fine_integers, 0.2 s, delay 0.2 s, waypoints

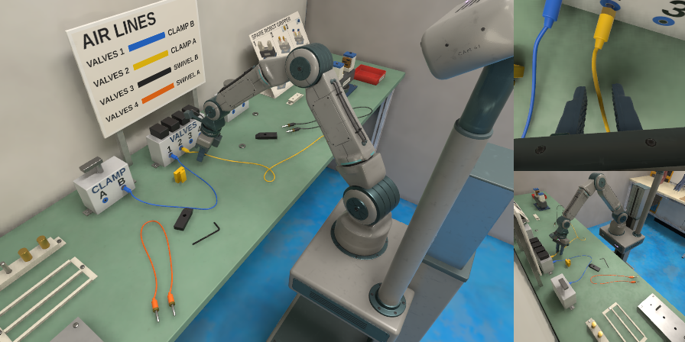R 664 13 31, 32 12 -94, 36 -93 0, 27. Base. Camera -55 691 810, 43 -61 -66, -82 -57 0
66396,1251,3128,-29827,-5485,-5301,2680,0,0,0

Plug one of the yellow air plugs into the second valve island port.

66615,1103,7093,-29810,-5521,-5284,2674,19,0,23
